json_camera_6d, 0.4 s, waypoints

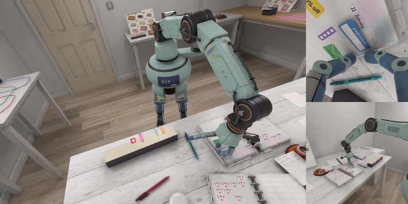R 268 187 624, -9 67 74, -69 50 -53, 80, tips 0 -10 148, 18 11 146, -98 57 127. Base. Camera 1353, -14 -77 -62
{"arm": {"position": [0.268, 0.187, 0.624], "rotation": [0.720, 0.557, -0.415, -0.689, 0.496, -0.529], "gripper": 0.080, "thumb": [0.000, -0.010, 0.148], "index": [0.018, 0.011, 0.146], "middle": [-0.098, 0.057, 0.127]}, "base": [0.000, 0.000, 0.000]}

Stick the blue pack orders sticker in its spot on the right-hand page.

{"arm": {"position": [0.272, 0.187, 0.626], "rotation": [0.720, 0.557, -0.415, -0.689, 0.496, -0.529], "gripper": 0.080, "thumb": [0.000, -0.010, 0.148], "index": [0.018, 0.010, 0.147], "middle": [-0.098, 0.057, 0.127]}, "base": [0.000, 0.000, 0.000]}
